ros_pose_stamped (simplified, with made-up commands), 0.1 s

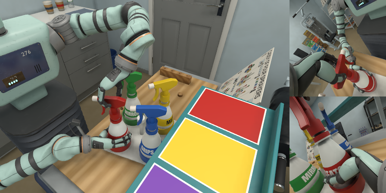R 473 92 71, 2 97 -24, 100 -1 1, 66, tips 18 3 104, 22 81 105, 7 80 105. L 478 78 244, 1 0 -100, 29 96 0, 24, tips 15 -23 104, 20 -62 106, 5 -57 104. Base. Camera 792 -189 607, -44 61 -66, 82 57 -2
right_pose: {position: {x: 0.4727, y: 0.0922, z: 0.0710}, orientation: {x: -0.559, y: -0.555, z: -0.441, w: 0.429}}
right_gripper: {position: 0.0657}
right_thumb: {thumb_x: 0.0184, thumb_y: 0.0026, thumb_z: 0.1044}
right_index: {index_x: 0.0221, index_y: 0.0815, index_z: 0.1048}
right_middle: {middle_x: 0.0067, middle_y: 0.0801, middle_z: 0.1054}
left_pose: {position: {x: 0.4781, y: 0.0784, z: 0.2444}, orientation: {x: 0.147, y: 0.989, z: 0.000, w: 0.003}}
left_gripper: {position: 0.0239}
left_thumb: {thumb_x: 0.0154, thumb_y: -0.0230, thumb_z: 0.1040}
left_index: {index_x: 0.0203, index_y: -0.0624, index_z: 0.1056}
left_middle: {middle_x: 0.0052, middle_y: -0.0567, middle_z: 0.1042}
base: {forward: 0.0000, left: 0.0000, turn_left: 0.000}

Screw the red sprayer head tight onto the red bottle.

right_pose: {position: {x: 0.4723, y: 0.0929, z: 0.0636}, orientation: {x: -0.560, y: -0.554, z: -0.438, w: 0.433}}
right_gripper: {position: 0.0507}
right_thumb: {thumb_x: 0.0154, thumb_y: 0.0366, thumb_z: 0.1004}
right_index: {index_x: 0.0190, index_y: 0.0631, index_z: 0.1062}
right_middle: {middle_x: 0.0051, middle_y: 0.0632, middle_z: 0.1035}
left_pose: {position: {x: 0.4788, y: 0.0782, z: 0.2429}, orientation: {x: 0.148, y: 0.989, z: -0.001, w: -0.002}}
left_gripper: {position: 0.0246}
left_thumb: {thumb_x: 0.0112, thumb_y: -0.0224, thumb_z: 0.1040}
left_index: {index_x: 0.0205, index_y: -0.0608, index_z: 0.1055}
left_middle: {middle_x: 0.0052, middle_y: -0.0577, middle_z: 0.1046}
